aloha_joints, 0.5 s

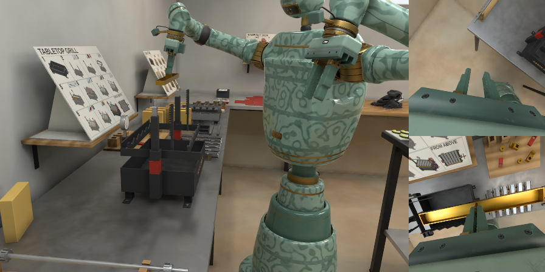R joints 121 52 -95 104 -125 122 40, 483 -280 380, 15 -9 -98, -51 -86 0, 4. L joints 77 90 -42 122 132 -118 -115, 397 431 388, 39 2 -92, -10 -99 -7, 28. Torso joints 342. Base. Camera 916 980 484, -41 -87 -27, -91 42 3
[1.347, 1.566, -0.730, 2.125, 2.298, -2.061, -2.006, 0.26, 2.107, 0.910, -1.658, 1.822, -2.178, 2.133, 0.694, 0.03, 0.342, 0.000, 0.000, 0.000]

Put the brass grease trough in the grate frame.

[1.349, 1.567, -0.728, 2.124, 2.301, -2.062, -2.007, 0.26, 2.076, 0.608, -1.571, 1.810, -2.139, 2.158, 0.977, 0.00, 0.342, 0.000, 0.000, 0.000]
